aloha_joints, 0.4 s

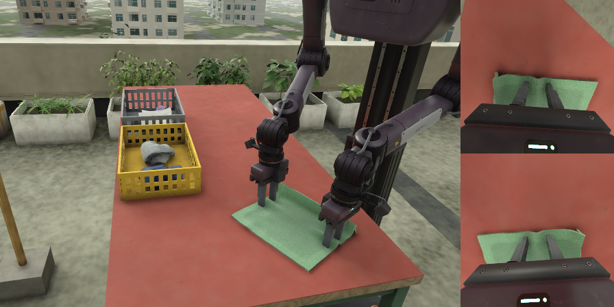R joints -17 1 -20 89 10 -72 101, 323 -105 815, 0 4 -100, -100 3 0, 37. L joints -17 -4 -17 88 20 -71 84, 330 111 816, 0 -4 -100, 100 -4 0, 35. Torso joints 940. Base. Camera 1001 380 1391, -64 -61 -47, -71 70 5
[-0.288, -0.070, -0.292, 1.538, 0.354, -1.247, 1.459, 0.32, -0.293, 0.009, -0.341, 1.557, 0.173, -1.255, 1.770, 0.34, 0.940, 0.000, 0.000, 0.000]

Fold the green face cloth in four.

[-0.287, -0.073, -0.288, 1.529, 0.351, -1.242, 1.458, 0.27, -0.293, 0.006, -0.339, 1.545, 0.171, -1.246, 1.769, 0.28, 0.940, 0.000, 0.000, 0.000]
